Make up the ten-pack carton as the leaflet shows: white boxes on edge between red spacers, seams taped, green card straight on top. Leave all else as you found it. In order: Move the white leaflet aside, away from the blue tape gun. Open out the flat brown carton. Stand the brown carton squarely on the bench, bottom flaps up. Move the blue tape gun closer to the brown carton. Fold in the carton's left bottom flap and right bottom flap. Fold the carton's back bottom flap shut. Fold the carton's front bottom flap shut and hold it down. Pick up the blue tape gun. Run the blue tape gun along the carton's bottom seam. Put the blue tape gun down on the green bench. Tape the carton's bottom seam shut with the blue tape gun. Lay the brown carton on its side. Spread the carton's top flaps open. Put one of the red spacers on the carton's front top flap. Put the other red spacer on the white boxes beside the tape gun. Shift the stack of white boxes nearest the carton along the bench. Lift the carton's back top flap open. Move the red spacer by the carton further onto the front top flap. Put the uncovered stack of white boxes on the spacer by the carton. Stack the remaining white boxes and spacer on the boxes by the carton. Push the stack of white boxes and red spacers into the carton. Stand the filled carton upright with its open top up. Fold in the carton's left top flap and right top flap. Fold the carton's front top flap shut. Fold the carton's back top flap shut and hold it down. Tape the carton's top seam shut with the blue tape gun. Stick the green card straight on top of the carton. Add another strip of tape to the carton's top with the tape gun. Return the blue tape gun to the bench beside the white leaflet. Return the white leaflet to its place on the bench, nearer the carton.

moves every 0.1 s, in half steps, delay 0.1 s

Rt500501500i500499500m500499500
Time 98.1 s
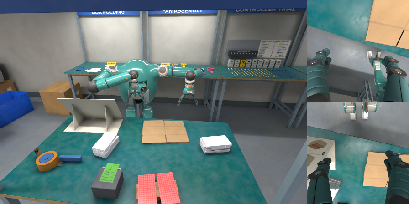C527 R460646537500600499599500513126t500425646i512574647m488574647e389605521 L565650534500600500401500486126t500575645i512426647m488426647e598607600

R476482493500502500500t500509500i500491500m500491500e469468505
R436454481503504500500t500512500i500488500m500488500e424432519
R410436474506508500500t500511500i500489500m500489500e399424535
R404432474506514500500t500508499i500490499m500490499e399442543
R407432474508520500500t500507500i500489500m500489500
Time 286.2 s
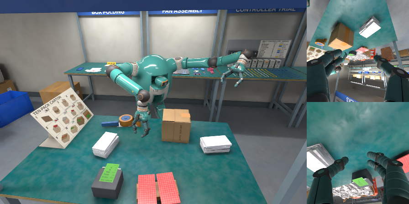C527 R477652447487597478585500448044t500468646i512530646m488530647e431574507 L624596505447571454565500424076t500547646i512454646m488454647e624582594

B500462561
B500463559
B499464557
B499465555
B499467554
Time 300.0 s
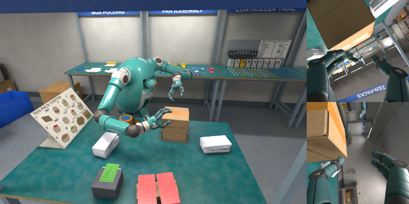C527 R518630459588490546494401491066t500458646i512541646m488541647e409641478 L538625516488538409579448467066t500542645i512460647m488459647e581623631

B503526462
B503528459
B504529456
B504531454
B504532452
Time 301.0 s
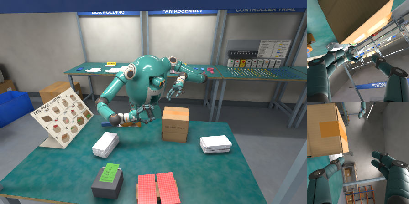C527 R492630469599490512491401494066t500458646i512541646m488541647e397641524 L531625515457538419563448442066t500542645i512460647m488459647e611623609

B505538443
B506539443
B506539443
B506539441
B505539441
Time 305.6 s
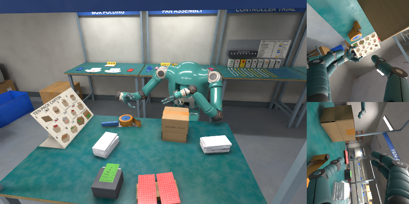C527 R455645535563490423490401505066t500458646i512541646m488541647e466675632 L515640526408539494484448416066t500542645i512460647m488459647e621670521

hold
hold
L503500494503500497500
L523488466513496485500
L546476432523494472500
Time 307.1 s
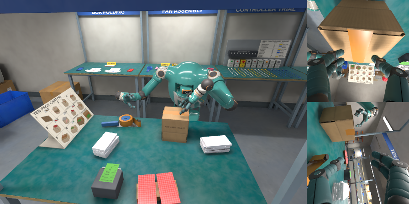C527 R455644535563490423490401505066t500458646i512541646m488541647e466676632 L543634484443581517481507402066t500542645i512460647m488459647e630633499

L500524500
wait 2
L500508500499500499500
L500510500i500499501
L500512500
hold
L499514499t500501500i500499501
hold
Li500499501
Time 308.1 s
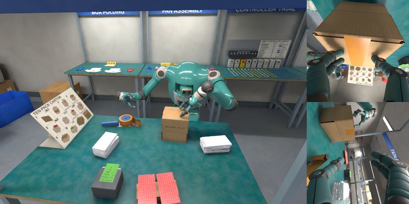C527 R455644535563490423490401505066t500458646i512541646m488541647e466676632 L543638484443580517481508402066t500541645i512459646m488459647e631634499

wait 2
R485508490523508511500t500501499i500499500m500499500 L499516501
R470516481542518523500t500507499i500494500m500494500
R465518479549522527500t500503500i500497500m500497500 L500514500
R466520477549522527500t500507500i500495500m500495500 Lt500502501
R466520477549522527500t500516497i500488498m500488498
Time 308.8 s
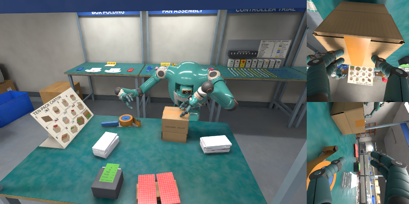C527 R450648531553518417502402480058t500462645i512537646m488538647e458667636 L544638484443580517481508402066t500541645i512459646m488459647e631634499

R466520477549522527500t500504500i500496500m500496500
R468520476549520527500t500496500i500502500m500502500
R468522476549520527500
R466522474549522527500 Lt500503500i500499502
R466522474549522527500
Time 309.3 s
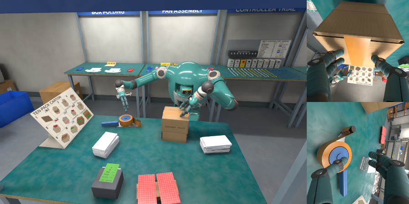C527 R440654525527566430517425436052t500465645i512534646m488535646e443645633 L544638484443580517481507402065t500541646i512459646m488459647e632634499

R466522474549522527500
R469524474549522527500
R469528474549522527500 L497516500
R469532472549522527500 Li500498501
R469536472549520527500
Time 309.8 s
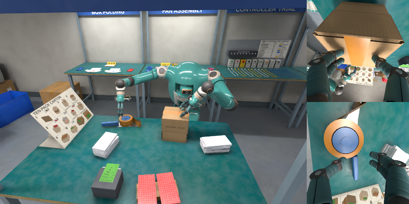C527 R429663519491595471513472405055t500463645i512536646m488536646e441629604 L544638484443580517481508402067t500543646i512459647m488459647e631634499

R473534473545518526500
R483522483528512517500 Lt500501499i500498500
R496508493
Li500499500
L499514501
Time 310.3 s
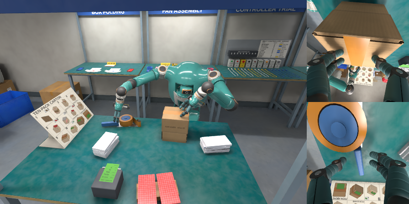C527 R424668515474597499503500400055t500463645i512536646m488536646e447627589 L543638484443580517481508402067t500542645i512458646m488459647e631634499

hold
Lt500501501
R500502497
R500504497 L500516500
hold
Lt500501500i500500501
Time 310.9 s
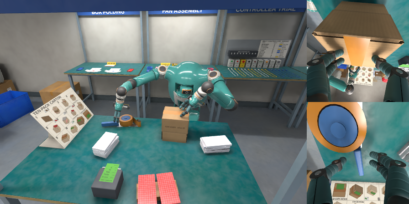C527 R424668515474597498504499400055t500463645i512536646m488536646e447627589 L544638484443580517481507402067t500542645i512458646m488459647e632634499

hold
hold
R490526499500490500500
R479550498500482500500 Lt500500501i500500502
R477560497500486500500
R484556496
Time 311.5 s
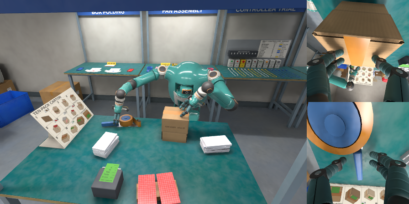C527 R421676515475597497512499401055t500463645i512536646m488536646e447629590 L544638484443580517481508402067t500542646i512459647m488459647e632634499

R492534497 L497516500
R496512499
Li500501501
Rt500504500i500496500m500496500 Lt500501500
Ri500495500m500495500
Rt500504500 Lt500500499i500501500
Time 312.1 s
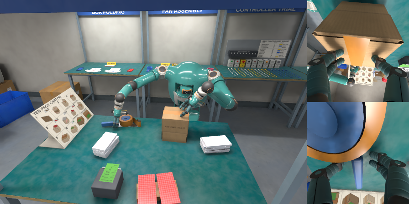C527 R420682515475597496513499401050t500466645i512533646m488534646e447632590 L544638484443580517481508402067t500542646i512458647m488459647e631634499

Rt500504500i500496500m500495500
Rt500504500i500496500m500495500
Rt500504500i500496500m500495500
Rt500504500i500496500m500495500
Rt500504500i500496500m500495500
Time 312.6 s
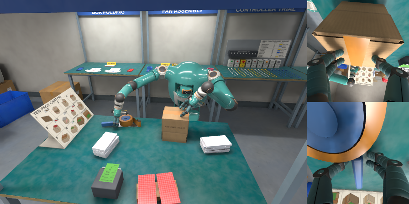C527 R420682515475597496513499401040t500471645i512528646m488528646e447632590 L544638484443580517481508402067t500542645i512458646m488459647e631634499

Rt500504500i500496500m500496500
Rt500504500i500496500m500496500 Li500502501
Rt500504500i500496500m500496500
Rt500504500i500496500m500496500 Lt500500501
Rt500504500i500496500m500496500
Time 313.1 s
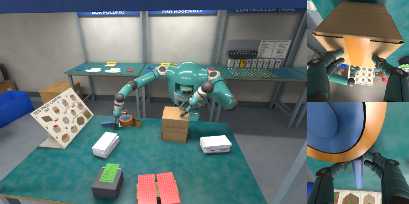C527 R420682515475597496513499401028t500477645i512523646m488521646e447632590 L544638484443580517481508402067t500542645i512458646m488459647e631634499

Rt500504500i500496500m500496500
Rt500504500i500496500m500496500
Rt500504500i500496500m500496500
Rt500499500i500496500m500500501
Rt500499500i500501500m500499500 Li500503501
Rt500509497i500495498m500493497
Rt500519492i500487495m500486494
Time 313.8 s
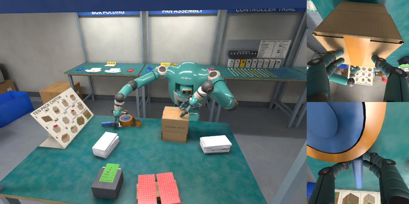C527 R420681515475597496513499401019t500481645i512517646m488517647e447632590 L544638484443580517481507402067t500542646i512458647m488459647e632634499

Rt500524489i500482493m500481492
hold
hold
R503478497484492513500
R506458497466482525500
R507446501460478531500
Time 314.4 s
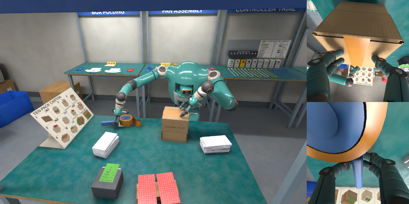C527 R420678514469594487517492402016t500483645i512516646m488516646e446633593 L544638484443580517481508402067t500542646i512459647m488459647e632634499

R511444503460478531500 Lt500499500
R514444506460478531500
R514446509460478531500
R515450513460478531500 Lt500499499
R517452514460478531500
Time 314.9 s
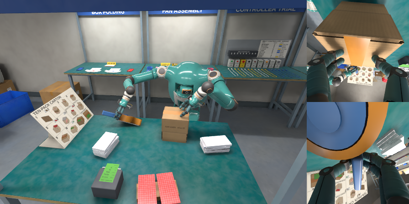C527 R423663515451568446543465417016t500483645i512516646m488515646e439630618 L544638484443580517481508402067t500543646i512459647m488459647e632634499

R520454517462478529500
R520456520462478529500
R520456523460478531500
R521454524460478531500
R522450526460478531500
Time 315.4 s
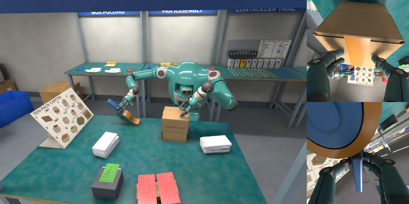C527 R429649520451526417570454445016t500482645i512516646m488515646e439628639 L544638484443580518481508402066t500542645i512459647m488459647e631634499

R521448527460480531500
R520450531460480531500 Lt500500501
R521454530460480528500
R528470506467486507500
R540486475476492481500
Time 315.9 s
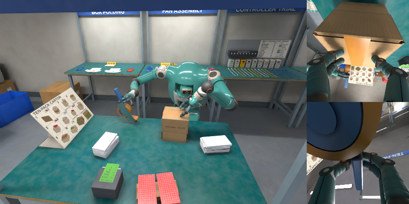C527 R435636528467482407588460476016t500482645i512516646m488515646e450648656 L544638484443580517481508402066t500542645i512459647m488459647e631634499

R551494447480496460500
R554500432483500446500
R556502428486500441500 Li500502500
R556504428489498441500
R556504428490498442500
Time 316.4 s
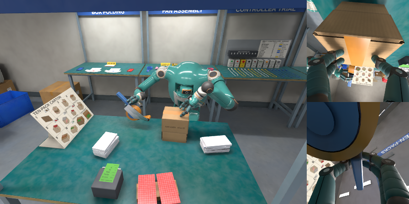C527 R449635513461482410563423488016t500482645i512515646m488515646e457666638 L544638484443580517481508402066t500542646i512459646m488459647e631634499

R554504432490498445500e542540403
R533502459493498467500e526522444 Li500502501
R511502486497498489500e509506483 L499514501
hold
L499514501499500499500
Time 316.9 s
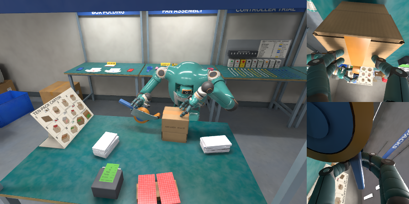C527 R458636501458489410536407494016t500482645i512514645m488515646e465674619 L544638484443581517481507402066t500542646i512460646m488459647e631634499

R500498500500500497500t500524489i500486494m500484494 Li500501501
hold
hold
R499500499 L499516501
hold
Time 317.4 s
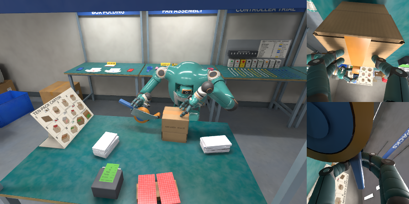C527 R458636501458489410535407494016t500482645i512514645m488515646e465674619 L544638484443581517482507402066t500542646i512460646m488459647e632634499

R509500497 Li500500501
R525502494503500500500
R533502490
R523502486500500492500
R511502489499500490500
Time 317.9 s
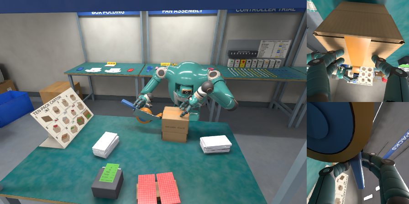C527 R463637500458491410535407493016t500482645i512514645m488515646e467675617 L544638484443580517482507402066t500542646i512460646m488459647e632634499

R509502494
R506500497500500497500 Lt500499500
hold
Rt500525488i500488496
R504498499 Lt500500499i500500502
R506494497499498496500
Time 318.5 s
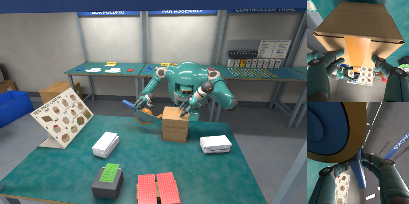C527 R464637499457492410532406493016t500481645i512513645m488515646e468676615 L544638484443581517482507402066t500542646i512459646m488459647e632634499

R506484497499498493500 Li500500502
R503476497499500493500
R501474499499500493500 Lt500500501
R503472497497498491500 Li500500501
R503472497497498491500
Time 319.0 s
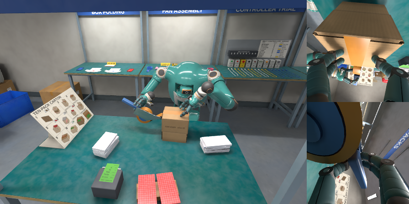C527 R464633499457492410530405494016t500481645i512513645m488516646e468675612 L544638484443581518481508402066t500542645i512459647m488459647e631634499

R503478497499500493500
L497516500
hold
Lt500501500
hold
R504496504497498494500
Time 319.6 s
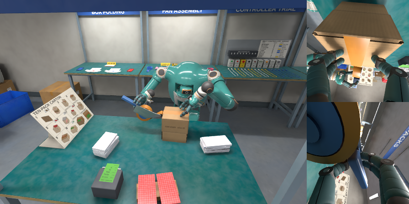C527 R464629499456493410527404494016t500481645i512513645m488516646e467674610 L544638484443581517482508402066t500541646i512458647m488459647e631634499

R504492513497498491500t500526487i500490496
R504490513497498491500 Li500501500
hold
Lt500502500
R500500500
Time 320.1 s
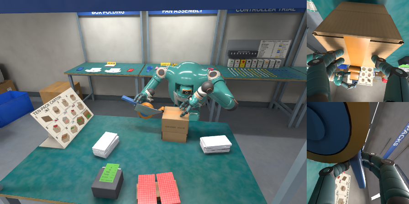C527 R465627501457493410525403496016t500482645i512514645m488516646e467674611 L544638484443581517482508402066t500542645i512459646m488459647e632634499

R499500501500500497500
hold
R499498499
R506484497503500509500
R518458496507500527500
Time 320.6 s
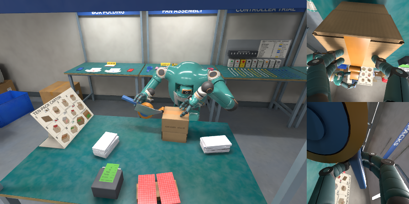C527 R465627501457493410525403496016t500482645i512514645m488516646e467674611 L544638484443581517482508402066t500542645i512459646m488459647e632634499

R530440496508500540500
R530438496510500544500 Li500501501
R530436496508500545500
R531438495510500544500e462440470
R538438493511500545500e463438466
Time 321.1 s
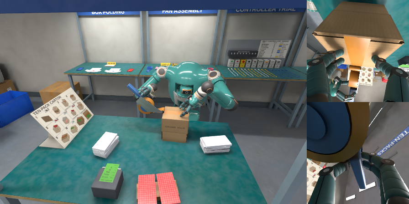C527 R473611500461484409561421488016t500482645i512514645m488516646e458663604 L544638484443581517482508402066t500542645i512459646m488459647e632634499

R545442492510500544500e475442460 Lt500501501
R551446489508498545500
R554448489508498545500
R559456486511500545500i500486495
R567462485511500545500
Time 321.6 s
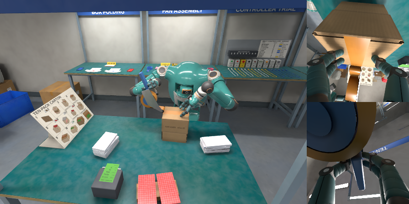C527 R487595498470477407588456483016t500483644i512515646m488517646e452647593 L544638484443581516482507402066t500542646i512459646m488459647e632634499

R565472486507500541500 Li500501502
R557482486505500534500
R550490488507500530500t500523489i500484494m500481493 Lt500502500
R548492489507498527500 Li500501501
R535494490506498520500
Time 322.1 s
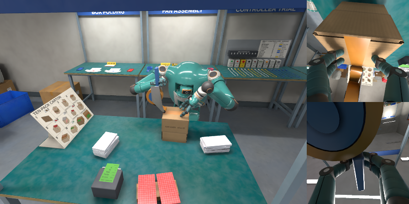C527 R504590495478475406598491480016t500484644i512516647m488517647e455637580 L544638484443581517482508402066t500542646i512459647m488459647e632634499

hold
Rt500522489i500482492m500480492
R499500499500500500500
hold
Lt500501499
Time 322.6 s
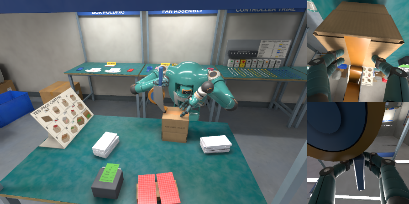C527 R507589494480475405598497481016t500484644i512517647m488517647e456635577 L544638484443581517481508402066t500542646i512459647m488459647e632634499

R506502500501500504500
R518504499503500511500
R521506499504500513500
R510506499 Li500500501
R501508499
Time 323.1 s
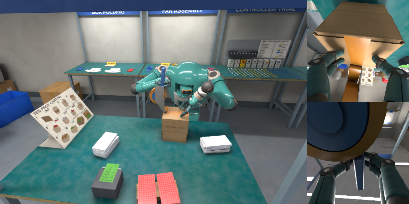C527 R510590494482475405598504480016t500484644i512517647m488517647e457634576 L544638484443580518481508402067t500543645i512459647m488459647e631634499

R499510499 Li500500501
Lt500500501i500500501
Rt500521490 Li500500501
R509508494 Li500500501
R526508492 Li500501500
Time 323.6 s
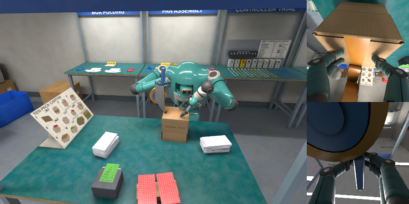C527 R510590494482475405598504480016t500484644i512517647m488517647e457634576 L544638484443581517482508402067t500542645i512459647m488459647e631634499

R537508489
R540508489
R541508490 Li500501500
R542508489
R533508490
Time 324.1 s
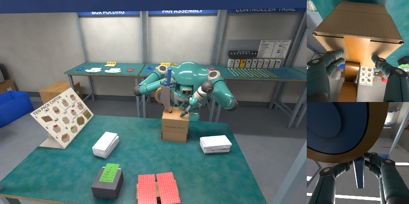C527 R521590493482475405598504480016t500484644i512517646m488517647e464635569 L544638484443581516482507402067t500542646i512458646m488459647e632634499

R516508493 Li500501501
Lt500500501
Lt500499500
Lt500499500
L500494489497500497500t500506500i500495501m500495500
L504454467493500496500t500507500
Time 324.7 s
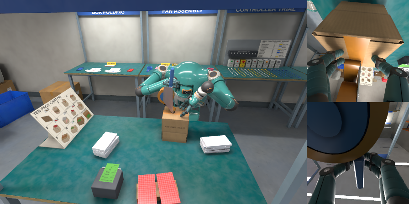C527 R524590492482475405598504480016t500484644i512517646m488517647e468636565 L544638484443581516482507402067t500542646i512458646m488459647e632634499

L514416449484498496500t500506500e496420482
R501506499 L527402437477496494500t500502500e507402484
L536404431473494493500e510398490
L537404430472494491500e509400497
L537404430473494490500t500499500e500406503
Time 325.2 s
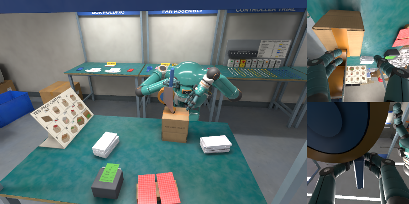C527 R524590492482475405598504480016t500484644i512517647m488517647e468636565 L550615467449586499485490402077t500548646i512454647m488454647e631613496

L536406431473492490500e496406507
L536406428472492491500e490414510
Rt500520491i500481492m500480491 L537404427472494491500
L527426445477496491500
L510470476
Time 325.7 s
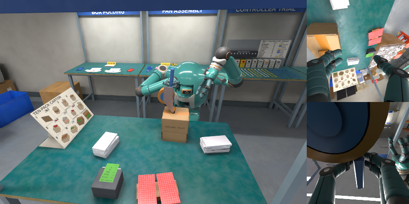C527 R524590492482475405598503480016t500484644i512517646m488517647e468635565 L561589447457587475488467406076t500547646i512454647m488454647e629588498

hold
hold
L501502499
hold
R501506499499500501500
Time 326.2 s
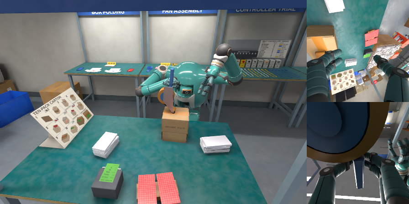C527 R524590492482475405598503481016t500484644i512517646m488517647e468636565 L562587445459587472488465407076t500547646i512454647m488454647e628585499

R510506496497500503500
R523506492
R533506487
R535504485
R535504485
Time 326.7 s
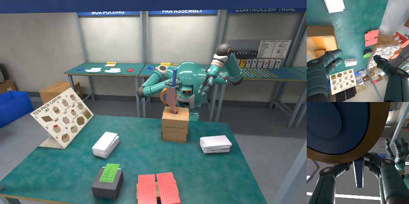C527 R529590490482473405598504480016t500484644i512516646m488517647e472636563 L562587445459587472489465407076t500547646i512454647m488454647e628585499

R534504486
R535504487
R535504487
R534504486
R534504486
